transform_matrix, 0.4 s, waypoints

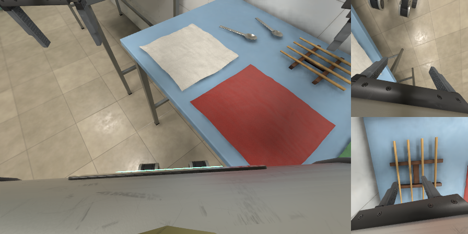R 464 -507 72, -13 -10 -99, -67 74 1, 61. L 411 219 135, 0 0 -100, 0 100 0, 110. Base. Head -3 63. Camera 103 -3 326, 45 -2 -89, -5 -100 0
right matrix: -0.728 -0.673 -0.133 0.464 -0.665 0.740 -0.103 -0.507 0.168 0.014 -0.986 0.072; gripper: 0.061
left matrix: -1.000 0.000 0.000 0.411 0.000 1.000 0.000 0.219 0.000 0.000 -1.000 0.135; gripper: 0.110
base: 0.000 0.000 0.000
head: -0.052 1.098

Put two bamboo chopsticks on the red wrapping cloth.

right matrix: -0.824 -0.548 -0.141 0.462 -0.539 0.836 -0.098 -0.527 0.172 -0.004 -0.985 0.062
